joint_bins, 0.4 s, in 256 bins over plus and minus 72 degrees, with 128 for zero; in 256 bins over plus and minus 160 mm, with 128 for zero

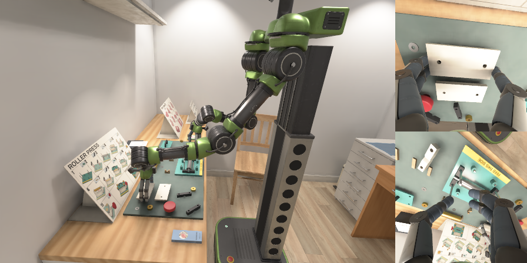R joints -35 -6 119 -42 -96 -98, 436 -67 992, 19 10 -98, -59 81 -3, 27, tips 0 -23 145, 12 22 146, -12 22 146. L joints 11 29 56 39 -93 78, 628 256 892, 0 0 -100, 0 -100 0, 111, tips 0 66 146, 12 -63 147, -12 -63 147. Torso joints 750. Base. Camera 378 1008 1510, 2 -93 -37, -100 -4 3

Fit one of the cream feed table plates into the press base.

139 119 135 140 112 190 57 128 128 128 128 128 128 128 128 128 121 113 166 130 115 148 194 128 127 128 128 129 128 128 128 128 128 128 128 128
